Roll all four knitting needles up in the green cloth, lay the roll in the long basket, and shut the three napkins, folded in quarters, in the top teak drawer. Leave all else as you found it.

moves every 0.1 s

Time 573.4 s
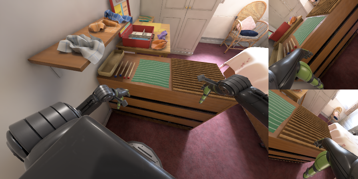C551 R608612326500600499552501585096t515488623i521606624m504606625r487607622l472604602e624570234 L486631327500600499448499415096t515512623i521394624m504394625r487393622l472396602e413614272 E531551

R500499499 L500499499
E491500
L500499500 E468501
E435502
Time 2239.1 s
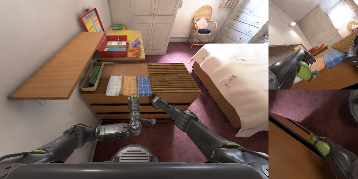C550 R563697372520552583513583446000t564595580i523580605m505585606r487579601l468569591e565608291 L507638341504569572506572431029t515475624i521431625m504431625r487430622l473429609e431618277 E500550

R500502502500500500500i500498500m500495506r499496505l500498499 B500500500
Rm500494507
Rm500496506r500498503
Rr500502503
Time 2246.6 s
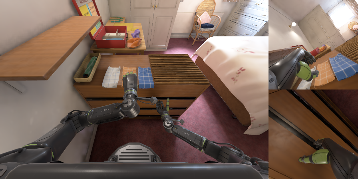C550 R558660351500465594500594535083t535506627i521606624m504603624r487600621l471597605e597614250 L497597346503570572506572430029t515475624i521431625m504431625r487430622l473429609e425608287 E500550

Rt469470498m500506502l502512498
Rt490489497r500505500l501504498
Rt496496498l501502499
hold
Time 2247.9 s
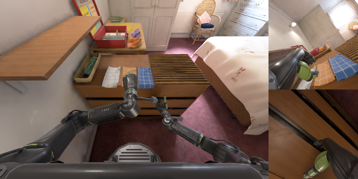C550 R561660359500465593500593535096t515488623i521605624m504606625r487606621l472603603e598615256 L500597348503570572506572430029t515475624i521431625m504431625r487430622l473429609e428608289 E500550

R499499512
R499499510
R500499509
R500498511m499506499
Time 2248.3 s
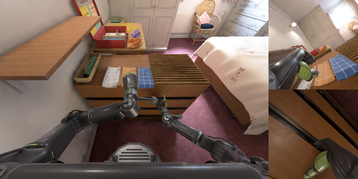C550 R558660360500466594500594534096t515488623i521605624m505600626r488605622l472603603e594615256 L497597346503569572506572431029t515475624i521431625m504431625r487430622l473429609e425608287 E500550

R501497513m499508499r500502500
R501496515m499510499
R501495517m499512498r500504499
R501495518m499514498r500506499
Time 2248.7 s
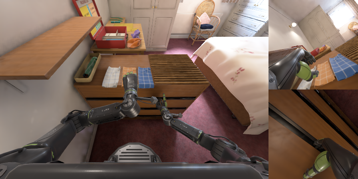C550 R558661362499470595500595530096t515487623i521604624m505598626r488602623l472603603e594615258 L497597346503569572506572431029t515475624i521431625m504431625r487430622l473429609e425608288 E500550

R501494520m499516498r500507498
R501493521m498518498r500508498
R500501502500500500500t500506502i500497502m498513499r499502498l500497502 B500500500
R500502501i500496502r499502497
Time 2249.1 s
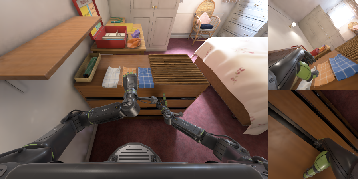C550 R558661362497475597499597525095t515490624i521602625m504598627r488602622l472601604e596613259 L497597347503570572506572430029t515475624i521431625m504431625r487430622l473429609e425608288 E500550

Ri500496501m498511498
Rm498515497
Rm498516497
R499500503m498516497
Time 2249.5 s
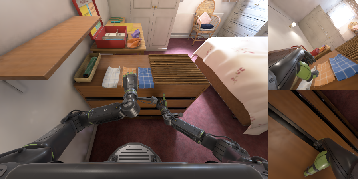C550 R558661361498473596499596527090t515493625i521599626m504598626r487602621l473600605e596613257 L497597346503569572506572431029t515475624i521431625m504431625r487430622l473429609e425608288 E500550

R499500502
R499499501m499516497
Rr500501500
R500500500r500498501
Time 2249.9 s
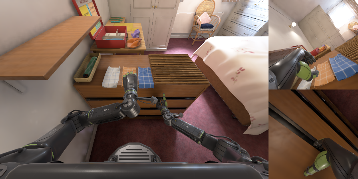C550 R558660361498472596499596528092t515494625i521600626m504601626r487604620l473600605e596613257 L497597346503569572506572431029t515475624i521431625m504431625r487430622l473429609e425608287 E500550

R500500499
R500500499t500497499i500503499m499516496r501501501l499503498
R500501498t500494499i500506499m499518496r500505500l499505497
R500502496500501500500m499518496
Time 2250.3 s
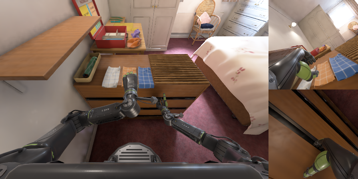C550 R558659360498471596499596529096t515489623i521605624m503606625r487606621l472601604e596613256 L497597346503569572506572430029t515475624i521431625m504431625r487430622l473429609e425608287 E500550

R500503495499501500500r500502500
R500503494498501499500
R500503494498501499500m500514495
R500503495m501512496
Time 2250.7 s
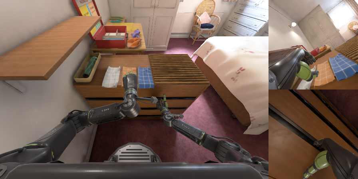C550 R558659359500472596500596528096t515488623i521606624m503610625r487607621l472602604e596613255 L497597346503570572506572430029t515475624i521431625m504431625r487430622l473429609e425608287 E500550

R500503496498501500500
R500504497m501510497
R500503499m501509497
R500503501498500499500
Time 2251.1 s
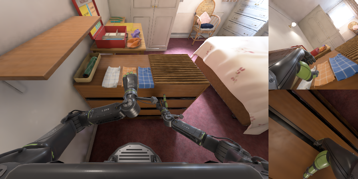C550 R558660358500474597500597526096t515488623i521605624m504610624r487607621l472602603e596613255 L497597346503569572506572430029t515475624i521431625m504431625r487430622l473429609e425608287 E500550

R500503503m501508498
R501503503m501508498
R501502504
R501501506m501510498
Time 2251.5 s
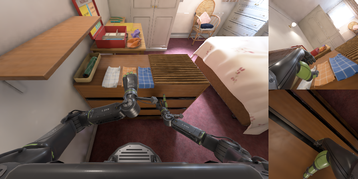C550 R558661359500476597500597524096t515488623i521605624m504606624r487607621l472602603e596613256 L497597346503569572506572431029t515475624i521431625m504431625r487430622l473429609e425608287 E500550

R501500508
R501499510m500511499
R501499512i500501500m500512499l500502499
R501498513m500513499
